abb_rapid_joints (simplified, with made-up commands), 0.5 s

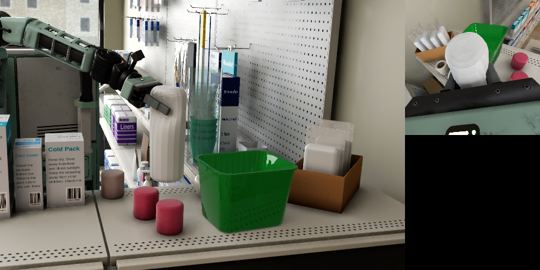R joints -53 0 -3 111 -77 17 84, 628 270 236, 77 49 -40, 53 -85 0, 39. Torso joints 990. Camera 1791 -313 477, -84 49 -23, 50 87 4
MoveAbsJ [-53.4,-0.2,-3.2,111.0,-76.7,17.0,83.7], v10, fine, tool0;
g_MoveTo 39.2;
Set_torso [989.8];

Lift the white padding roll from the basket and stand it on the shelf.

MoveAbsJ [-53.1,2.4,-2.4,117.2,-104.8,17.4,113.4], v150, fine, tool0;
g_MoveTo 37.7;
